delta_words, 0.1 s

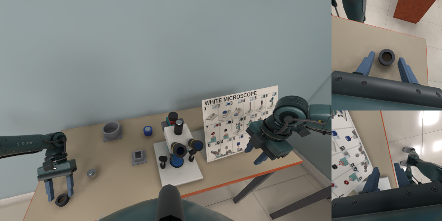R 305 431 251, -1 100 0, 24 0 -97, 37. L -401 586 175, 17 70 -69, -97 -1 -24, 56. Base. Camera 615, 0 66 75, 100 0 0

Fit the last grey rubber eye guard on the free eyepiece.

R right 0 L right 2 down 9 near 9 tipaway 0 close 3 B500500500
